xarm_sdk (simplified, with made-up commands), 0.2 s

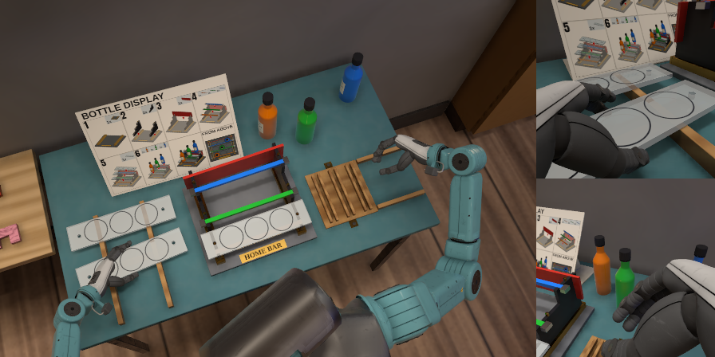R 424 -429 270, 1 64 -77, 100 -1 0, 21, tips 15 29 125, 21 64 125, 5 64 125. L 456 281 28, -6 -64 -77, -98 19 -8, 71, tips 21 -39 124, 24 -129 111, 3 -123 122. Base. Camera 32 51 1493, 35 -15 -93, -37 -93 1
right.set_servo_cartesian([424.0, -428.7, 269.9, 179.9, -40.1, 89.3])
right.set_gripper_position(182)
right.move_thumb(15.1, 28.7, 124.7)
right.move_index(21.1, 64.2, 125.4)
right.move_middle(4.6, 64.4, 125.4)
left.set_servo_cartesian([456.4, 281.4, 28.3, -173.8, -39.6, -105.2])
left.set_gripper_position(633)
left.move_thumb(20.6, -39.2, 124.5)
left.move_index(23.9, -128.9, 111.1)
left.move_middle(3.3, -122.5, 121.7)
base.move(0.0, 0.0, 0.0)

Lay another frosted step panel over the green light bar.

right.set_gripper_position(178)
right.move_thumb(15.3, 28.7, 124.8)
right.move_index(21.6, 64.3, 124.8)
right.move_middle(4.7, 63.6, 124.6)
left.set_servo_cartesian([457.3, 281.0, 36.3, -173.9, -39.6, -105.0])
left.set_gripper_position(495)
left.move_thumb(21.6, -52.6, 119.4)
left.move_middle(3.4, -110.6, 125.2)
